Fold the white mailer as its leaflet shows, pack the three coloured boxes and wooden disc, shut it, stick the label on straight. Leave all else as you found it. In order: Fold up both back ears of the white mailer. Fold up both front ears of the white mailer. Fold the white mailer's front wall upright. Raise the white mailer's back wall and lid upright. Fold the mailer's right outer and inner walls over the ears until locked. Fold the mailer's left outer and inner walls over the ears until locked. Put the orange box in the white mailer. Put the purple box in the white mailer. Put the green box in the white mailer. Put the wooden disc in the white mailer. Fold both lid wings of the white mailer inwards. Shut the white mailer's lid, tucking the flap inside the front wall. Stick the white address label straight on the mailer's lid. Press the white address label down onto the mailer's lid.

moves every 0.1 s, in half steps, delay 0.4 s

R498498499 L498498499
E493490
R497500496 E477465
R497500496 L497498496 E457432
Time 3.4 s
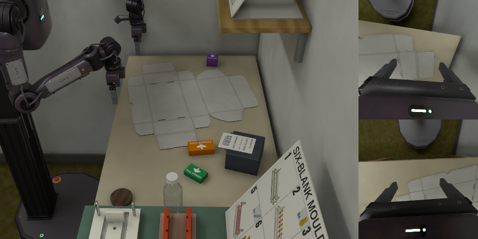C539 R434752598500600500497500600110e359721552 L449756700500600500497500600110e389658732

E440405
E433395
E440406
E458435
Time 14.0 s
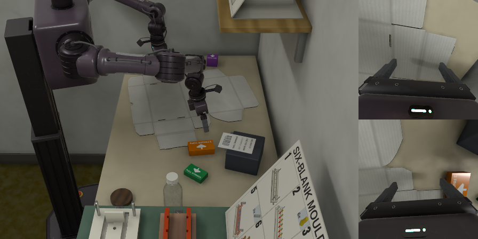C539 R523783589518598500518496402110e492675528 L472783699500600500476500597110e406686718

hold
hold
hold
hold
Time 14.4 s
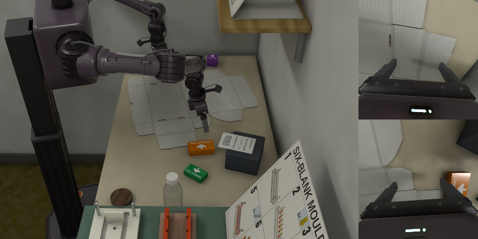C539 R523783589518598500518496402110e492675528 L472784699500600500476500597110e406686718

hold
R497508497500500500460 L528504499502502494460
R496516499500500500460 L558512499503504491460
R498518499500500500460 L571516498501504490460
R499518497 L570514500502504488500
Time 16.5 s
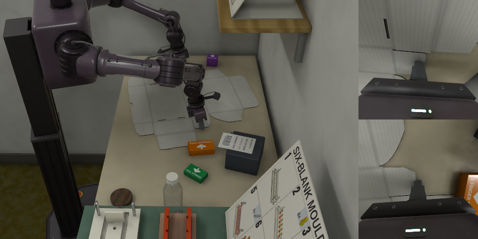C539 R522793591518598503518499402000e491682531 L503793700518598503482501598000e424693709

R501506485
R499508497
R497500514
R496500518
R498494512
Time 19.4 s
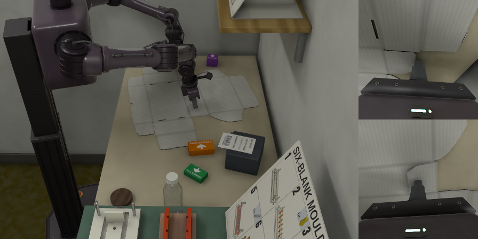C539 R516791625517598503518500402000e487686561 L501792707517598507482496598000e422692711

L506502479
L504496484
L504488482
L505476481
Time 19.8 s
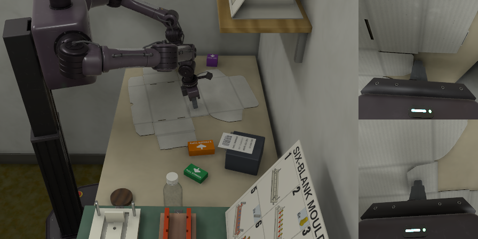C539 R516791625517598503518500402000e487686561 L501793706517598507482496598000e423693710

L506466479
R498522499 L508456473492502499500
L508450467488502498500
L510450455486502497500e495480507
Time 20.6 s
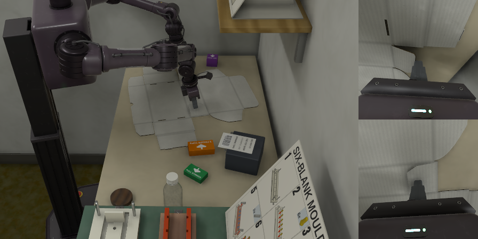C539 R516791625517599503518500402000e487686561 L502779700518598502482501598000e422688712

L513514428
L513526434
L512534443503500499500
L509542457506500500500e533516474
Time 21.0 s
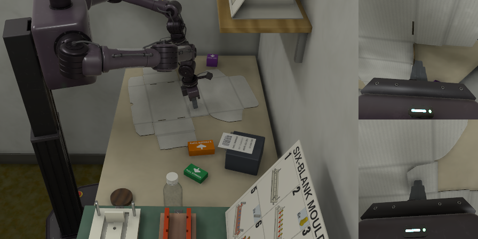C539 R516791625517599503518500402000e487686561 L505777685518598495483508598000e425689710

R499518497 L505546468508500501500
R499488491508500501500 L503542480510498501500
R500456481515500501500 L501536490508498503500
R507432456511500500500 L500522494506500500500
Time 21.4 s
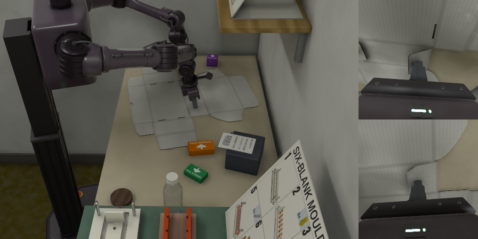C539 R516791625517599503518500402000e487686561 L507786672518598498483505598000e431693705

R509434433 L495518496503500499500
R513460422e511464429 L494490504492500499500
R514486424 L493456514485502499500
R509496452 L492434540490502499500
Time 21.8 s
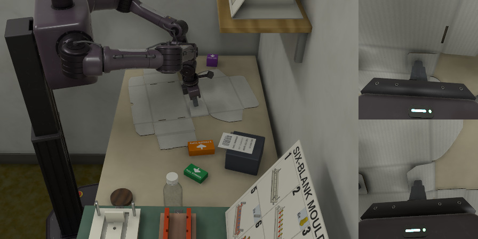C539 R517781619516598510519507402000e491681549 L508791671518598504482500598000e435695701

R500498481 L485436560
R497496497500500500500 L481458576
R496498499 L481482576
R498500499 L489496547
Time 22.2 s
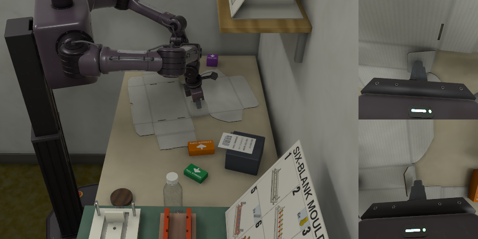C539 R520778606516598510519507402000e492675535 L508783675518598497483506598000e430692706

L497498514
hold
hold
hold
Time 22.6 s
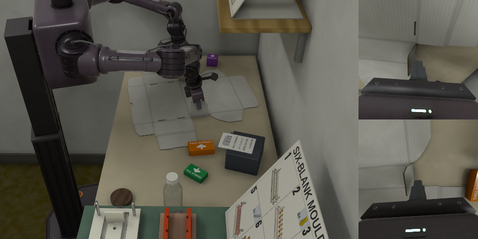C539 R519777607516598510519507402000e492675535 L504778690518598496483507598000e423688711

hold
L496498499
hold
L497498497
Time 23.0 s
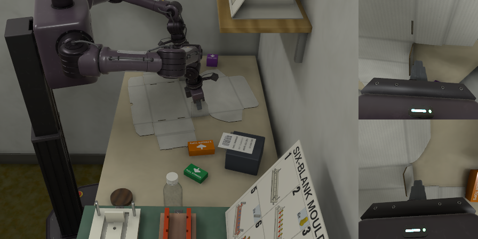C539 R520778606516598510519507402000e492675535 L504778690518598496483507598000e423688711

hold
hold
R463508478499500504500 L461506497501500503500
R429516460496500505500 L423514496500500506500
R415518453494500506500 L407518494502500507500
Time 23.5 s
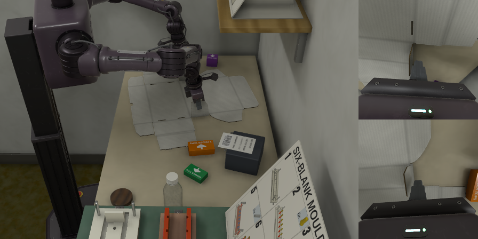C539 R520778606516598510519507402000e492675535 L504778690518598497483507598000e423688711

R414518454494500506500 L407516494502500507500
R418520456494500506500e497508480 L408518495501500509500e460492516
R420520456495500507500e497506484 L412520496501500509500
R421518455495500509500 L414518497501500509500
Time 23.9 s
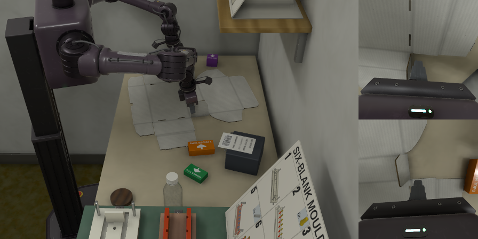C539 R508780600513599507518505402000e492677530 L491780689515599497483505598000e414688715

R419518454493500508500 L410518495501500509500
R417520453494500506500 L408516495502500507500
R416520455495500507500 L410516495504500508500
R418518456495500507500 L410518495503500510500
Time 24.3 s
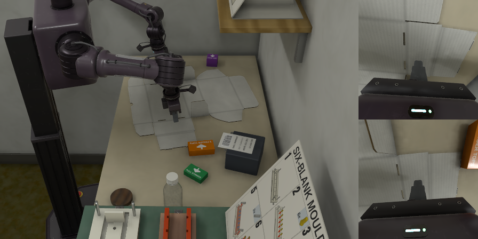C539 R490785591507600503518502402000e491678525 L472785689508600498482503598000e403687718

R426518458494500506500 L417518496501500509500
R454520473 L450520497
R484520490 L483520500
R499516497499500502500 L498520499
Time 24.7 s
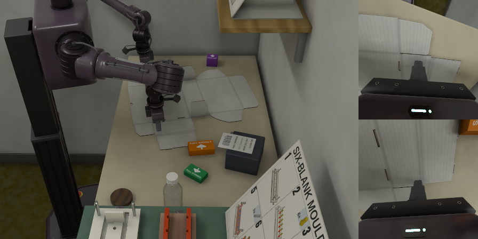C539 R470789580502600498518498402000e490683521 L449789688501600500482500598000e393685720

R502510501 L501518498
R498506506 L501512498
R496502511
R496500516
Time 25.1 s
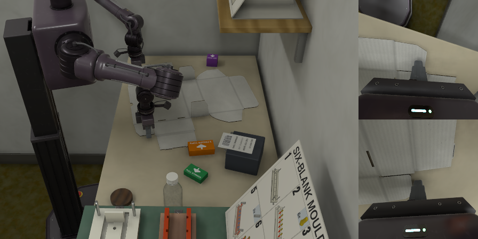C539 R466793578501600496518496402000e489686521 L445793688500600500482500598000e390685720

R497500514
R498494512
R497486514e503490510
R497474514e502484505
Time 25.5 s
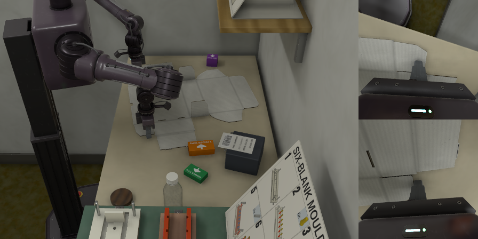C539 R466794580501600496518496402000e490687523 L445793688500600500482500598000e390685720

R496466518e504480501
R496456524508500501500e503474491
R494448530512500502500
R491450542514500503500
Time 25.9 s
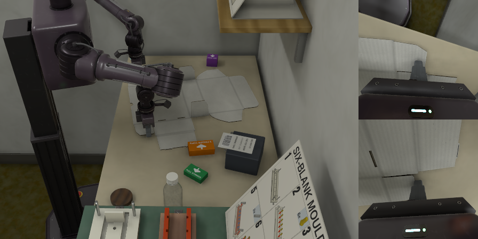C539 R466791580501600495518495402000e490685525 L445793688500600501482499598000e390685720

R490456552516500504500
R487470565516500502500
R485488577513500500500
R486502576
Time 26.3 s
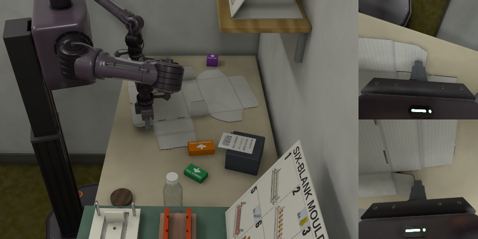C539 R465781584500600500518500402000e491680523 L445793688500600501482499598000e391685720

R487512572502500501500
R488524564
R489534555498500499500
R491542542494500498500
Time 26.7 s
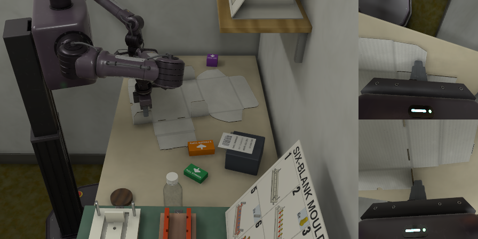C539 R462778599499600508518508402000e492681532 L445793688500600500482500598000e390685720

R494546530492500499500 L501510498
R496542518492500499500 L499498502
R499534508492500497500e489512536 L498486512
R499524502 L492486533504500499500
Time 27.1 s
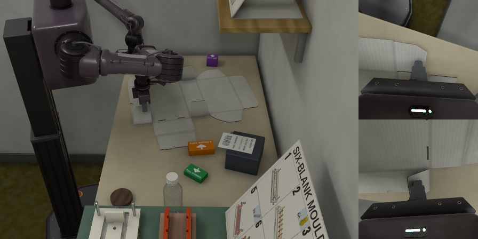C539 R460786613499600505518505402000e490687547 L445793688500600500482500598000e390685720

R499522497 L488496545508500501500
L492510533
R499522497 L500516513
R499522497499500502500 L504512495
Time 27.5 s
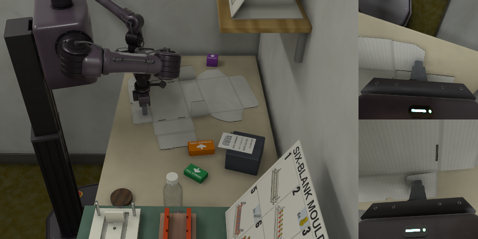C539 R459791614500600500518500402000e488690555 L444791693500600502482498598000e388683720

L503504486
L505500480
L502500482
L503494480
